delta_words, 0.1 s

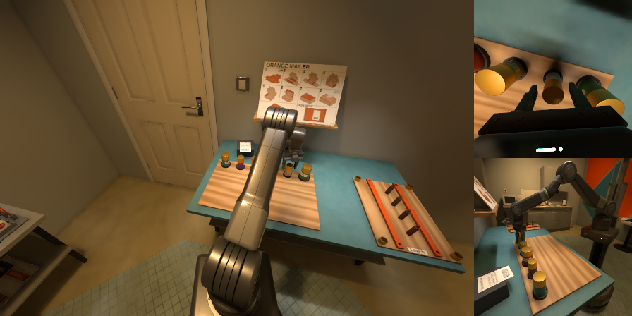R 314 707 752, 0 100 0, 99 0 11, 63. Base. Camera 1540, 0 65 76, 100 0 0

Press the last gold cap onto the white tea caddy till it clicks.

R up 2 B500500500
